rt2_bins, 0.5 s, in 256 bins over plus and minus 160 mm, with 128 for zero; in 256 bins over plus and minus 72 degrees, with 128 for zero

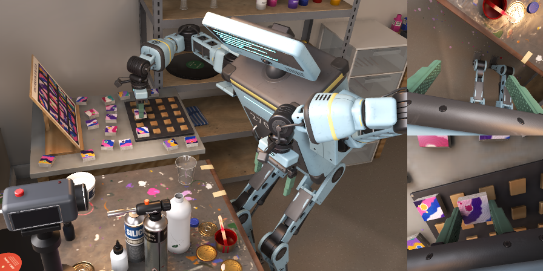R 347 -510 64, 1 -1 -100, -36 -93 1, 45. L 325 218 212, 0 -2 -100, 0 -100 2, 110. Base. Camera 1082 816 1026, -52 -63 -58, -80 60 5

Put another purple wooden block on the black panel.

0 51 137 124 128 128 129 178 128 128 128 128 128 128 0 128 128 128
